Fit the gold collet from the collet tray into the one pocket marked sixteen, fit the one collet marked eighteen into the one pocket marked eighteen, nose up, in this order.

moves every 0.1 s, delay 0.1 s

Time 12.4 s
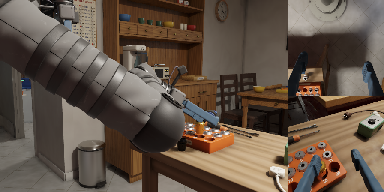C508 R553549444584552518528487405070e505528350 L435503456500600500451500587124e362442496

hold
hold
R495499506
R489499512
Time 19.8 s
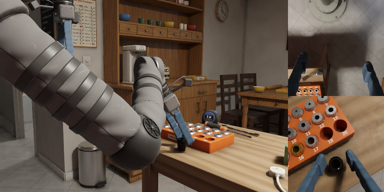C508 R534566444547587517534500406046e496538355 L435503456500600500451500587124e362442496

hold
R500494500500500500510
R500487500
R500480500
R500477501501501501500e500498509
R496479502504505504500
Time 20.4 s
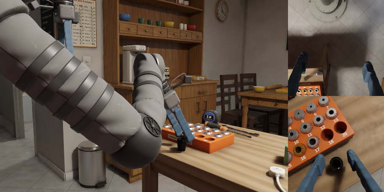C508 R534562444547587517534500406056e496537357 L435503456500600500451500587124e362442496

R492483505507510507500
R488488507509514510500
R485492509510516511500
R482495510511517512500
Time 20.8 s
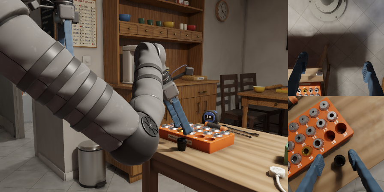C508 R532556446542589519523510403056e494539361 L435503456500600500451500587124e362442496

R481497511511518513500
R481498511510518513500
R481499511509518513500
R481499510509518513500
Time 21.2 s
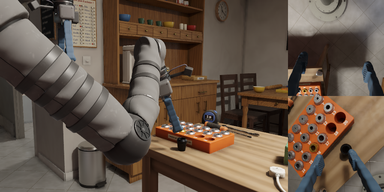C508 R526555449533592523501524403056e490540366 L435503456500600500451500587124e362442496

R481500510508518514500
R481500510508518514500e498499507
R481501511507518514500e502497504
R482501511507519514500e505495501
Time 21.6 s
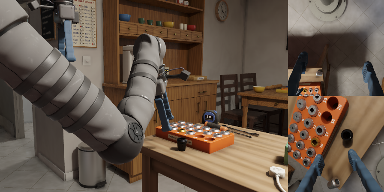C508 R519555453523594526476531408056e488541369 L435503456500600500451500587124e362442496

R481502510506519514500e509493498
R481503510506519514500e507494499
R481503510505518514500
R481504510505518515500
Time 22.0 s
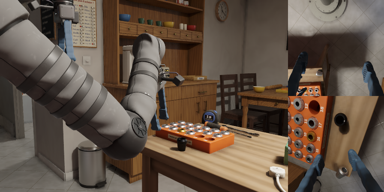C508 R513556456514595528451532419056e490539369 L435503456500600500451500587124e362442496

R481504511504518515500
R482505510504519516500
R481506510503518515500
R482508510503518515500e491506505
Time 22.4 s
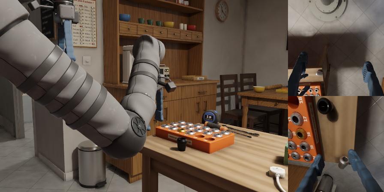C508 R507557460504595531430525433056e489540370 L435503456500600500451500587124e362442496

R483509509502518515500e489507505
R484512509501518516500
R486513507501518516500
R489514505501517514500
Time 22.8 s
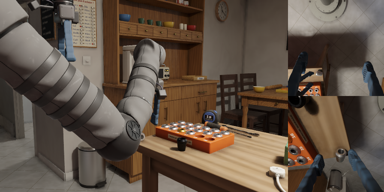C508 R501560463494594533414512450056e485542372 L435503456500600500451500587124e362442496

R493514503500514512500
R496517502500509508500
R498521501
R499522500
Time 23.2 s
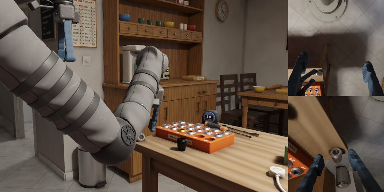C508 R498565464487593535407500464056e483544371 L435503456500600500451500587124e362442496

R500519500e489509498
R501514500
R500509500
R500504500
